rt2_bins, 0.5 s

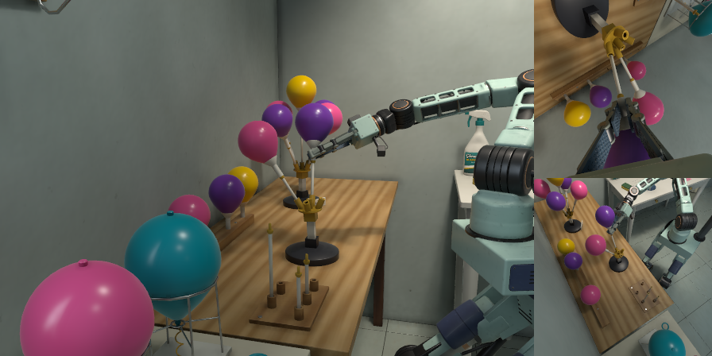R 417 -319 275, 92 14 -36, 5 89 45, 13. Base. Camera 591 1079 517, -2 -98 -22, -100 3 -3

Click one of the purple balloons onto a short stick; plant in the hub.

0 128 132 120 128 128 128 255 128 128 128
